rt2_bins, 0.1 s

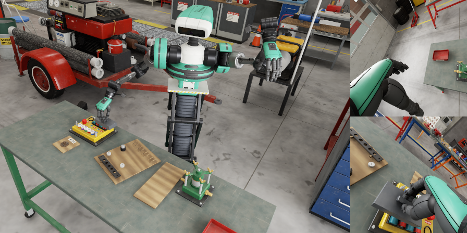R 256 -532 139, 2 -1 -100, 80 -60 2, 9, tips 15 34 124, 24 57 126, 6 58 126, -10 42 56, -22 41 51. L 537 288 643, 0 0 -100, -99 -12 0, 96, tips 15 12 123, 21 -106 124, 4 -106 125, -13 -107 122, -28 -104 102. Base. Camera 1637 -149 1103, -83 4 -55, 0 100 7

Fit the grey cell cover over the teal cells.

0 118 120 126 127 128 130 255 128 128 128 128 128 128 128 128 128 128 128 128 128 128 128 128 128 128 128 128 128 0 128 128 128 128 128 128 128 128 128 128 128 128 128 128 128 128 128 128
